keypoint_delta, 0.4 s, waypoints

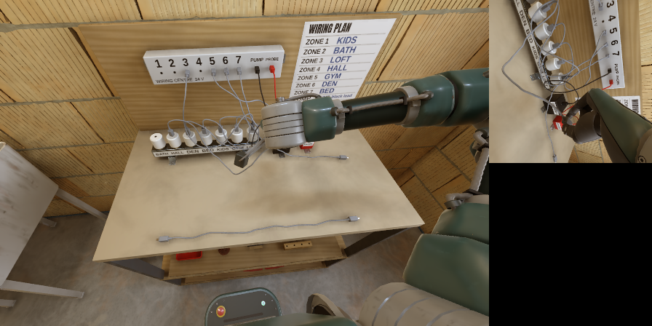R 106 382 374, 49 84 22, -41 0 91, 2, tips 15 35 125, 16 59 126, 7 44 65, -10 42 58, -22 41 53. Base. Head -9 52. Camera 577, 0 79 61, 100 0 0

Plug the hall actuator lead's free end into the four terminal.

R456451503481501538476501524t501508497i501491498m500500500r501499499l500500500 B500500499 E500500
